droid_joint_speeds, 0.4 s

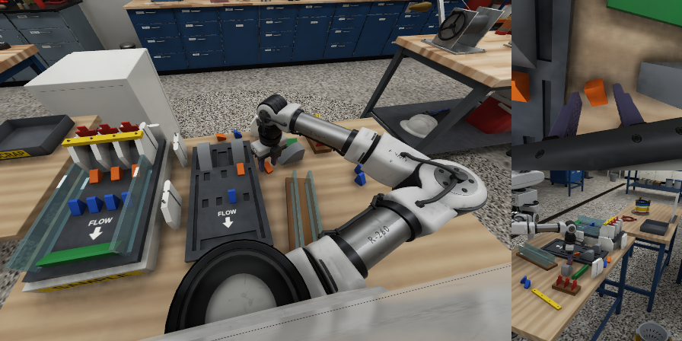R joints 79 98 -86 121 -82 89 18, 635 -130 31, 1 0 -100, 39 -92 0, 44. Torso joints 523. Base. Head -10 52. Camera 244 -14 508, 61 -11 -78, -18 -98 0

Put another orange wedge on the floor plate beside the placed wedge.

[-0.01, -0.02, -0.04, 0.01, -0.04, -0.03, 0.01, 0.60, 0.000, 0.000, 0.000, 0.000, 0.00, 0.00]
